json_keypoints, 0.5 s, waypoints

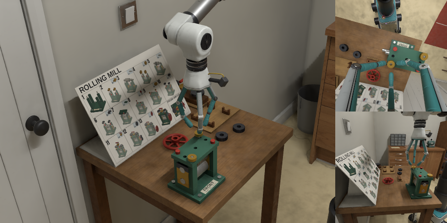R 489 -16 188, 0 0 -100, 62 79 0, 36, tips 0 -24 200, 22 13 199, -21 12 199. Base. Camera 198 1083 972, 28 -79 -54, -95 -30 -6
{"arm": {"points": [488.9, -17.0, 307.6, 471.1, -38.6, 187.6, 506.0, 5.7, 187.6], "thumb": [0.0, -24.3, 199.6], "index": [21.6, 12.5, 199.4], "middle": [-21.1, 12.4, 199.2]}, "base": [0.0, 0.0, 0.000]}

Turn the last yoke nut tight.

{"arm": {"points": [489.0, -17.0, 283.6, 471.0, -38.5, 163.6, 506.1, 5.5, 163.6], "thumb": [0.0, -24.8, 198.9], "index": [21.6, 12.6, 199.3], "middle": [-21.6, 12.5, 199.1]}, "base": [0.3, 0.6, 0.000]}
